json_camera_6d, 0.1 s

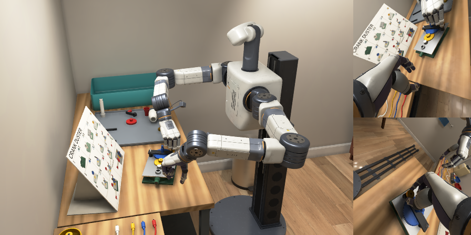R -11 143 1570, 2 89 46, 42 41 -81, 10, tips 15 29 124, 16 65 125, 7 44 71, -10 40 62, -21 39 56. L -1 226 1303, 2 89 46, 78 27 -57, 40, tips 15 -20 124, 23 -75 125, 6 -75 125, -10 -41 65, -22 -39 59. Base. Camera 926, -2 -89 -45
{"right": {"position": [-0.011, 0.143, 1.570], "rotation": [0.909, -0.206, 0.361, 0.415, 0.407, -0.814], "gripper": 0.010, "thumb": [0.015, 0.029, 0.124], "index": [0.016, 0.065, 0.125], "middle": [0.007, 0.044, 0.071], "ring": [-0.010, 0.040, 0.062], "little": [-0.021, 0.039, 0.056]}, "left": {"position": [-0.001, 0.226, 1.303], "rotation": [0.630, -0.365, 0.686, 0.776, 0.274, -0.568], "gripper": 0.040, "thumb": [0.015, -0.020, 0.124], "index": [0.023, -0.075, 0.125], "middle": [0.006, -0.075, 0.125], "ring": [-0.010, -0.041, 0.065], "little": [-0.022, -0.039, 0.059]}, "base": [0.000, 0.000, 0.000]}

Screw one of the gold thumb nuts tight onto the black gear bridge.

{"right": {"position": [-0.011, 0.144, 1.570], "rotation": [0.997, -0.054, 0.052, 0.070, 0.451, -0.890], "gripper": 0.000, "thumb": [0.017, 0.041, 0.121], "index": [0.017, 0.052, 0.122], "middle": [0.007, 0.044, 0.069], "ring": [-0.010, 0.040, 0.060], "little": [-0.021, 0.040, 0.054]}, "left": {"position": [-0.001, 0.227, 1.304], "rotation": [0.630, -0.365, 0.686, 0.776, 0.274, -0.568], "gripper": 0.040, "thumb": [0.015, -0.019, 0.124], "index": [0.023, -0.075, 0.125], "middle": [0.006, -0.075, 0.125], "ring": [-0.010, -0.041, 0.065], "little": [-0.021, -0.039, 0.059]}, "base": [0.000, 0.000, 0.000]}
